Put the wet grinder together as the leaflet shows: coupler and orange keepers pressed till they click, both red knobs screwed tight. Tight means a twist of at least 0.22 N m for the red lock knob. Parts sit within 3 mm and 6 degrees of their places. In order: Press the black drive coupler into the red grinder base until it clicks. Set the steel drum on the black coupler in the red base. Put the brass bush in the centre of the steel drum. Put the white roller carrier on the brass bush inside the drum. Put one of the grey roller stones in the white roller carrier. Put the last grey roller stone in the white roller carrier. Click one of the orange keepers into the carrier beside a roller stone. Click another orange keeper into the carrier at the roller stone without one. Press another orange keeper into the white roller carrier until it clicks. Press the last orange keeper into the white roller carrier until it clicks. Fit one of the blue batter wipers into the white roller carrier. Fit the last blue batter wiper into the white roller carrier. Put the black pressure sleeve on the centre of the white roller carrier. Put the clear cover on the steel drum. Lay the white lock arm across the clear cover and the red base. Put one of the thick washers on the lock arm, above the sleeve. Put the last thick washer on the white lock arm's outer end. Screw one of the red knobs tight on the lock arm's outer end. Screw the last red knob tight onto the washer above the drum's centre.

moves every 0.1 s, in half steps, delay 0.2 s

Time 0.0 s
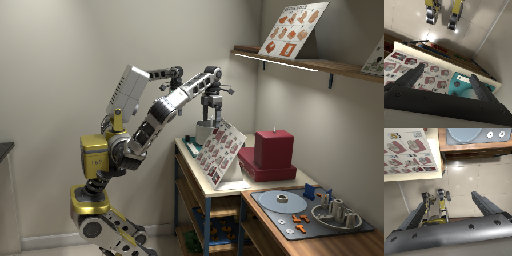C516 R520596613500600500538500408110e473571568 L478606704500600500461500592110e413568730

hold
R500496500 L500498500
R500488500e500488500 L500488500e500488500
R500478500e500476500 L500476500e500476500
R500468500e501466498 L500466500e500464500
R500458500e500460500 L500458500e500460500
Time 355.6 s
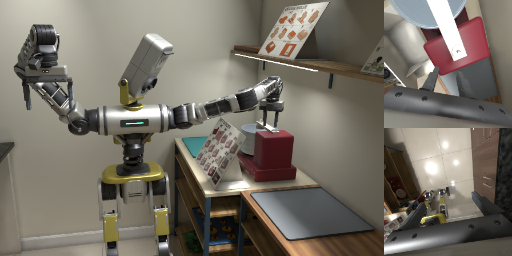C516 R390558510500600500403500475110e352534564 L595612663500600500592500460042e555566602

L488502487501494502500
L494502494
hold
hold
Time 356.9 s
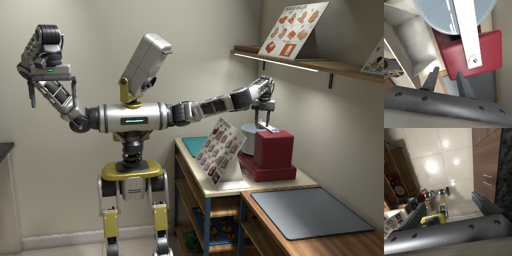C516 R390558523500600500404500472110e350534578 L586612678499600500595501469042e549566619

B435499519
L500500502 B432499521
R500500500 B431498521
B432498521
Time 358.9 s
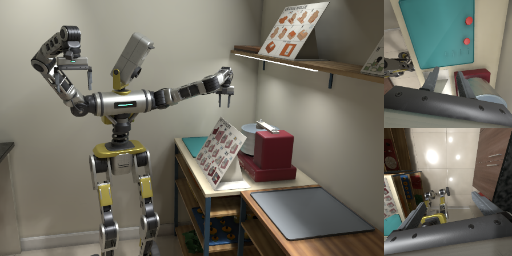C516 R381558592500600500410500456110e334534637 L549612777499600500599501486042e524566710

L533564525
L541580530
L548596535
L554606538
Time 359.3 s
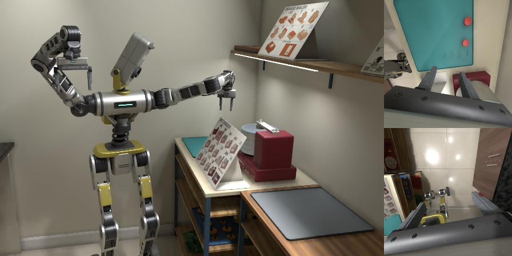C516 R381558592500600500410500456110e334534637 L554622780499600500599501486052e527571716

L554610538
L552608537
L546596531
L537582528
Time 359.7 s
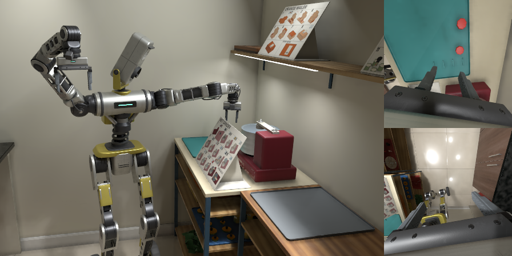C516 R381558592500600500410500456110e334534637 L566645788499600499599501486052e529581729

L528560521
L522544516
L515528508
L509516507
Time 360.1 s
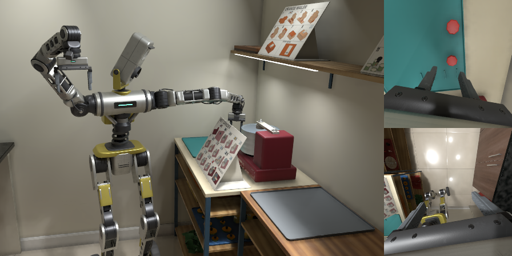C516 R381558592500600500410500456110e334534637 L573661793499600500599501486052e529588741

L504508504500500498500
hold
hold
hold
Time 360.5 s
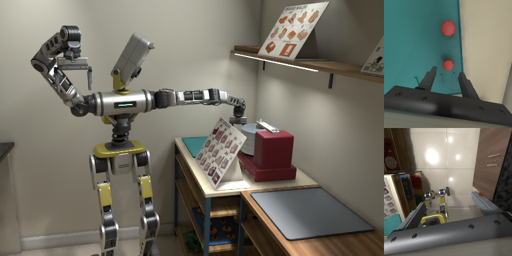C516 R381558592500600500410500456110e334534637 L574664795500600500599500486052e528589743

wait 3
L500500498
hold
L500500498
hold
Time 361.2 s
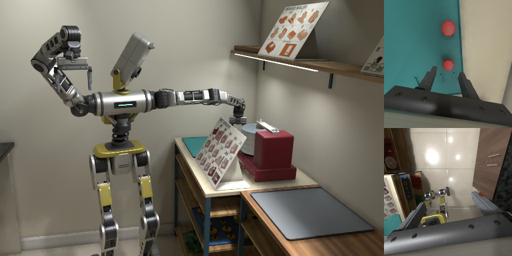C516 R381558592500600500410500456110e334534637 L575664794500600500599500486052e529589743

hold
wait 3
L502520500
L502540500
L500552500
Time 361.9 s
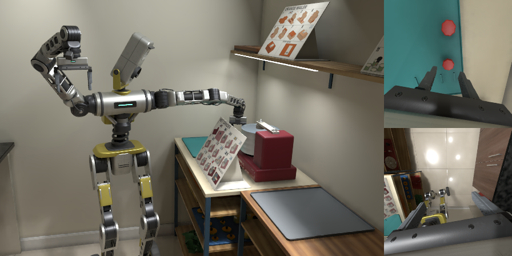C516 R381558592500600500410500456110e334534637 L575665794500600500599500486052e528589743

L500554500
L500546500
L500536500
L502526500
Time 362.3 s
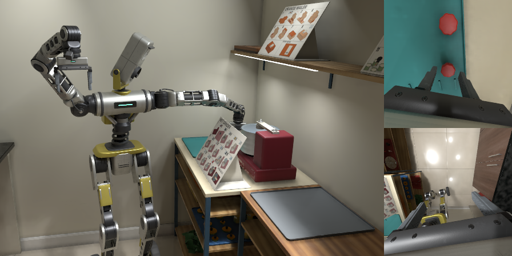C516 R381558592500600500410500456110e334534637 L575676794500600500599500486052e527593748

L502516502502500500500
L502506500
hold
hold
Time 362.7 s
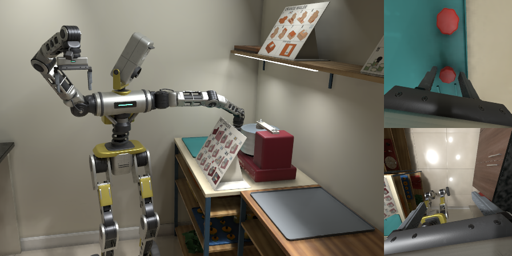C516 R381558592500600500410500456110e334534637 L575680794500600500599500486052e526595750

hold
L500500500500500500460
L500500500500500500460
L500500500500500500460
L500500500500500500490
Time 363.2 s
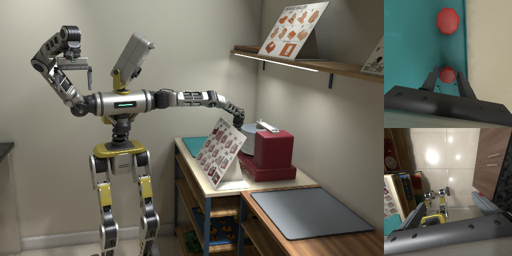C516 R381558592500600500410500456110e334534637 L575680794500600500599500486036e526594750

L500500500500500500490
L500500500500500500490
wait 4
L498482496500498500500
L495462490500494500500
L491444469500482500500
L482432450500468500500
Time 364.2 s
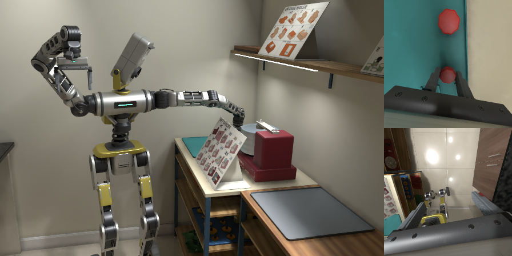C516 R381558592500600500410500456110e334534637 L574676793500600500599500488036e528592746

L479422432500456500500
L473416420498450502500
L473416414498446502500
L473416414500444502500
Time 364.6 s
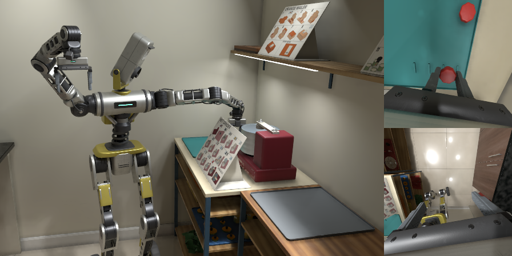C516 R381558592500600500410500456110e334534637 L570660780501600500599499517036e530582725

L478418412500444502500
L484420407498442502500
L492422406498444502500
L498422406498446502500
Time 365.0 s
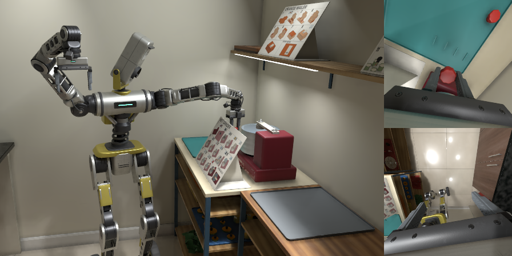C516 R381558592500600500410500456110e334534637 L566642761501600500583499555036e524573703

L506424403498446502500
L510426402498448502500
L516430406500450502500
L518432410500452502500
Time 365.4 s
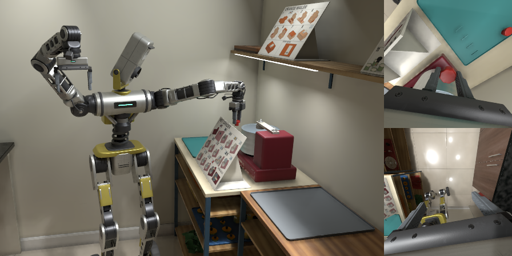C516 R381558592500600500410500456110e334534637 L567626741501600500555500583036e516568689

L517442420498458500500
L515452434498466500500
L513464452498474500500
L508476465500480500500
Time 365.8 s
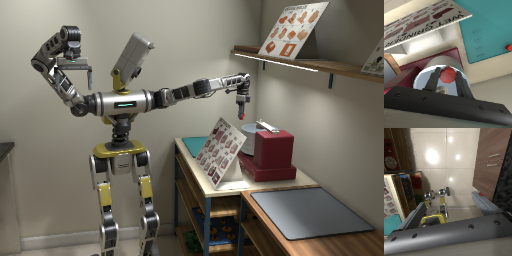C516 R381558592500600500410500456110e334534637 L570613724500600500527500596036e511567683

L506484477500486500500
L504490485500492500500
hold
L500498498
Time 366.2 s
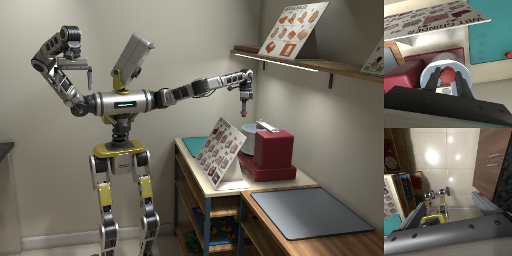C516 R381558592500600500410500456110e334534637 L572609718500600500516500599036e510566682

hold
L500500500
B501500500
B509500500
B523500500
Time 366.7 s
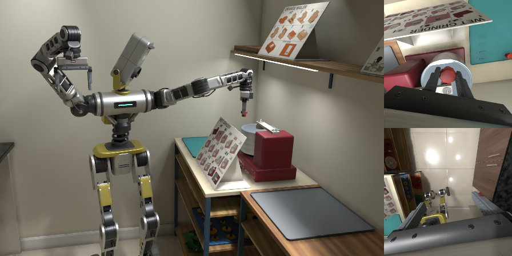C516 R381558592500600500410500456110e334534637 L572608718500600500516500599036e510566682

B538500500
B550500501
B557500501
B558500501
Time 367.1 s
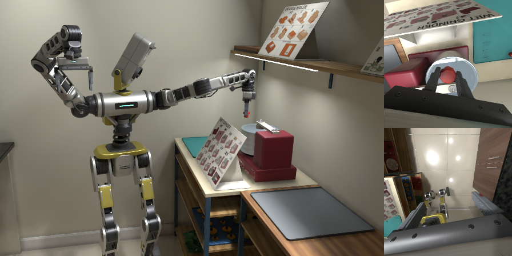C516 R386558582500600500410500456110e340534624 L577608708500600500516500599036e517566669

B553500500
B543500500
B529500500
B514500500
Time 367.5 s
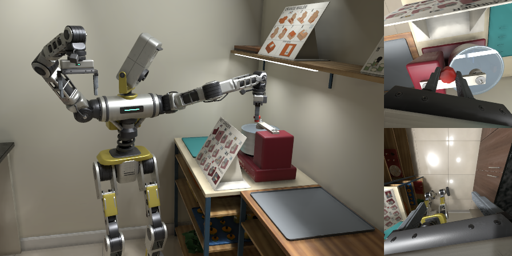C516 R397558560500600500410500456110e350534603 L587609687500600500516500599036e526566649

hold
hold
hold
hold
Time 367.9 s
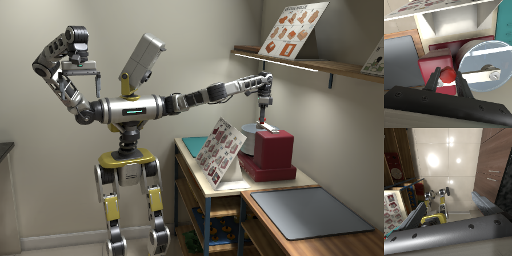C516 R399558555500600500410500456110e352534600 L589609682500600500516500599036e528566646

hold
hold
L518498496500498500500
L539494492500494500500
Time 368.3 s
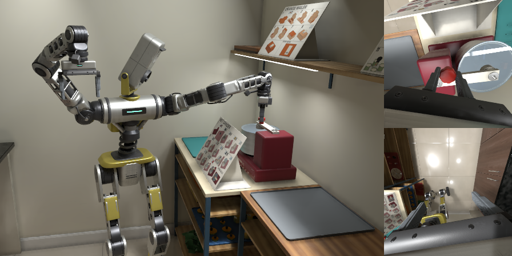C516 R399558556500600500410500456110e351534600 L589609682500600500516500599036e528566646

L555496490500492500500
L559498490500492500500
L553500488
L541500490500496498500
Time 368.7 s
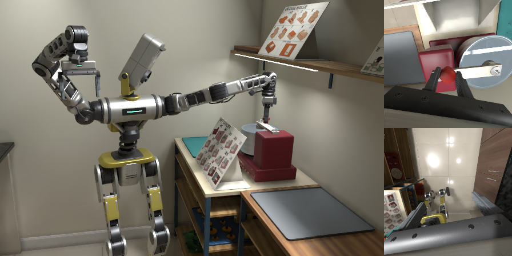C516 R399558556500600500410500456110e351534600 L598608680499600500512500599036e534567654

L527502493500496498500
L516502496
L508500499
hold
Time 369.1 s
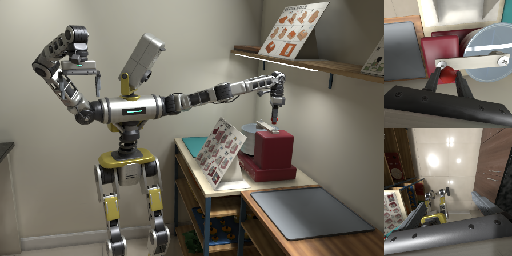C516 R399558555500600500410500456110e351534600 L606608679500600501509499600036e538568660

hold
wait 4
L500500502
hold
hold
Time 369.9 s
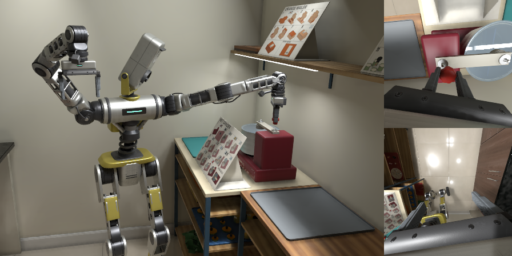C516 R399558555500600500410500456110e352534600 L606608679500600500509500600036e538568661

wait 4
L497504488498498500500
L493508477
L493514477
L497516486
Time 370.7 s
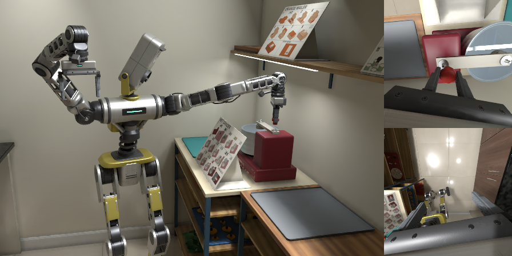C516 R399558556500600500410500456110e352534600 L606609677500600499508501600036e537569659

L500518496
L500518500
L500516500
L500512498
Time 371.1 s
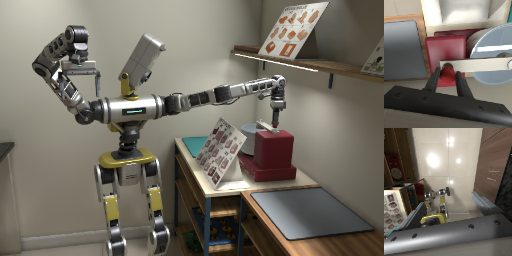C516 R399558556500600500410500456110e352534600 L605613675500600500508500600036e537570657

L500508500
hold
hold
hold
L500504500500532502500
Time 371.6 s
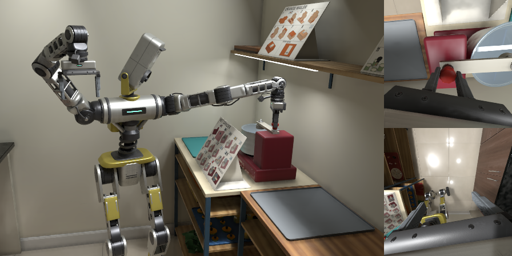C516 R399558555500600500410500456110e351534600 L605614675500600500508500600036e537571656

L500504500500566500500
L498504500500592500500
L498504498500608500500
L498504498500616500500
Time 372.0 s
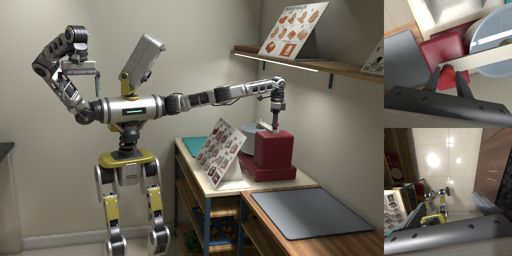C516 R399558556500600500410500456110e351534600 L605614675500600500547500588036e537570656

L498504498500618500500
L498504498500618500500
L498504498500618500500
L498504498500618500500
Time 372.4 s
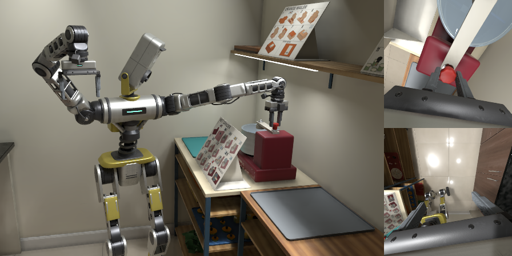C516 R399558556500600500410500456110e352534600 L606614675500600499597500524036e537569657

L496504496500618500500
L496504496500618500500
L496504496498618500500
L496504498498618500500
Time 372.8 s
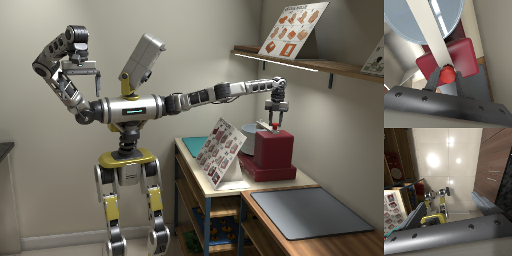C516 R399558556500600500410500456110e352534600 L606614675500600500582500442036e536567658

L494504499498618500500e494482503
L494504499498618500500
L494504499498618500500
L494504499498618502500
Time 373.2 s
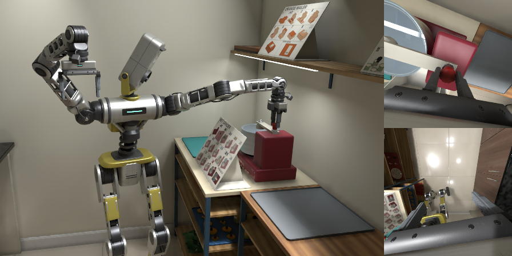C516 R399558556500600500410500456110e352534600 L606614675500600500510500400036e536564659

L494504501498618502500
L494504501498618502500
L494504501500618502500
L494504501500618502500
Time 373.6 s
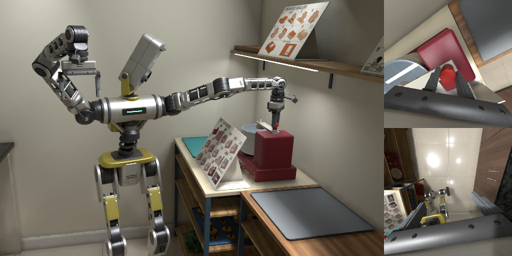C516 R399558555500600500410500456110e351534600 L606614675501600500431500427036e535562660

L494504503500616502500
L494502503500616502500
L496502502500618502500
L496502502500618500500
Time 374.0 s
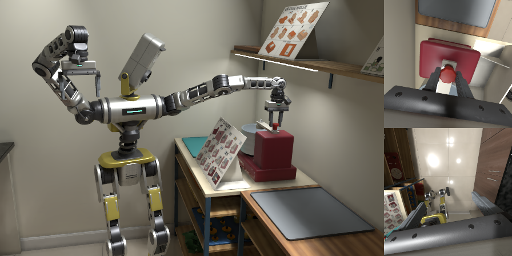C516 R399558555500600500410500456110e351534600 L606614674500600499400500504036e534559662

L496502502500614500500
L498502502500600500500
L498502502500582500500
L498502502500548500500
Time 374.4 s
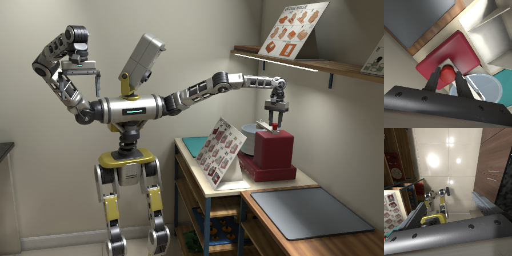C516 R399558555500600500410500456110e351534600 L606614675500600499434500575036e534557664

L498502502500518500500
hold
hold
L500500500
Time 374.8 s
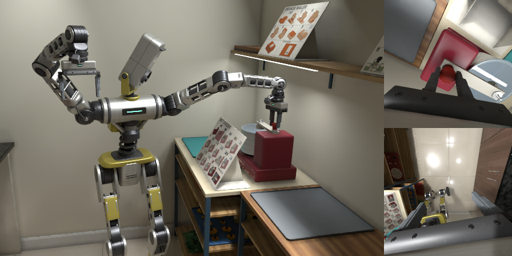C516 R399558556500600500410500456110e351534600 L605614675500600500451500587036e534556665

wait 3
L500500500500500500511
hold
L498500502
hold
L500500502500498500500
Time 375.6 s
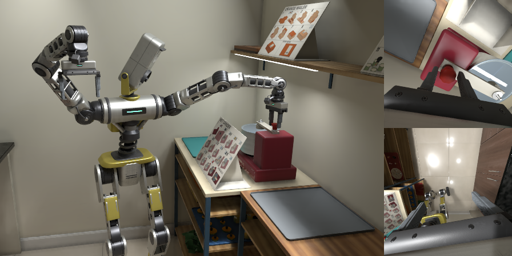C516 R399558556500600500410500456110e352534600 L605614675500600500451500587047e534556665

L500500500500474500500
L500500500500442500500
L500500500500412500500
L500502500500390502500
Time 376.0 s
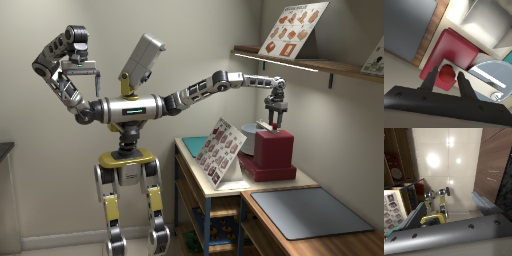C516 R399558556500600500410500456110e352534600 L605614675500600500440500580047e534557664

L500502500500380502500
L500500500500378500500
L500500500500380500500
L500500500500380500500
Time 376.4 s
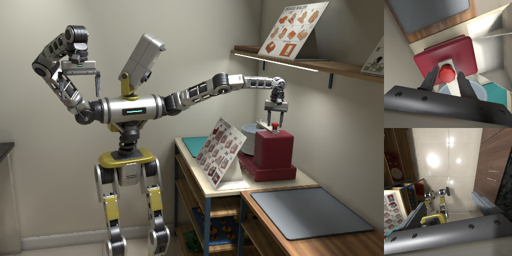C516 R399558556500600500410500456110e352534600 L605614675499600500401500513047e535560662

L500500500500378500500
L500500500500378500500
L500500500500378502500
L500500500500378502500
